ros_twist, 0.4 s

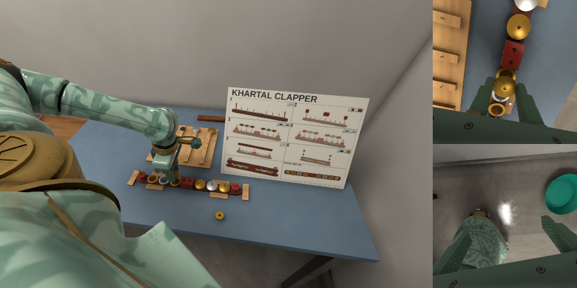R 47 -493 764, -1 0 -100, -72 -69 1, 110. L 293 411 885, 1 1 -100, -82 -57 -1, 35. Base. Head 43 46. Camera 116 55 1401, 51 48 -72, 68 -73 0

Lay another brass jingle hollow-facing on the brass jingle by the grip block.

right_twist: {linear: {x: 0.000, y: 0.000, z: 0.000}, angular: {x: 0.00, y: 0.00, z: 0.00}}
right_gripper: {position: 0.110}
left_twist: {linear: {x: -0.003, y: -0.002, z: -0.008}, angular: {x: 0.00, y: 0.00, z: -0.02}}
left_gripper: {position: 0.000}
cmd_vel: {linear: {x: 0.000, y: 0.000}, angular: {z: 0.000}}
head: {pan: 0.00, tilt: 0.00}
